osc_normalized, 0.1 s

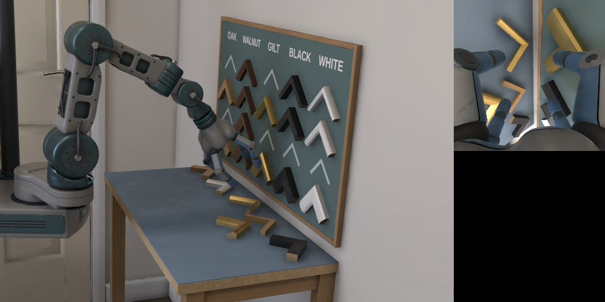R 590 25 134, 58 15 -80, 73 -53 43, 99, tips 0 -59 157, 59 0 157, 0 59 157, -59 0 157. Base. Camera 406 -1628 641, 9 96 -27, 100 -7 5

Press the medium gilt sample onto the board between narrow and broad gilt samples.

[0.003, -0.114, -0.059, -0.035, 0.114, 0.002, -0.23, 0.000, 0.000, 0.000, 0.000, 0.000, 0.000, 0.000, 0.000, 0.000, 0.000, 0.000, 0.000, 0.000, 0.000, 0.000]
